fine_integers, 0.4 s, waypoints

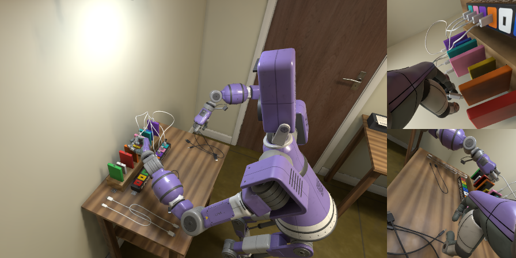R 464 -267 119, 2 3 -100, 34 94 3, 13, tips 17 27 106, 17 67 108, 6 44 74, -10 40 66. L 723 41 176, 98 -1 -19, -1 100 -8, 12, tips 15 -33 124, 24 -61 125, 7 -60 125, -10 -40 66. Base. Camera 179 727 1049, 24 -71 -66, -92 -38 8
46443,-26716,11939,5415,30832,489,1307,1723,2729,10646,1717,6705,10806,628,4368,7399,-982,4044,6602,72277,4062,17611,-686,17562,-645,1189,1463,-3348,12416,2353,-6054,12541,695,-6020,12494,-1028,-4048,6560,0,0,0

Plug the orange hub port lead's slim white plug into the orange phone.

46443,-26693,11946,5414,30831,489,1280,1676,2766,10649,1707,6693,10797,626,4390,7338,-981,4044,6612,72230,4060,17720,-38,17642,24,90,1471,-4007,12422,2380,-5901,12486,617,-5163,12509,-1026,-4048,6570,2,-13,0
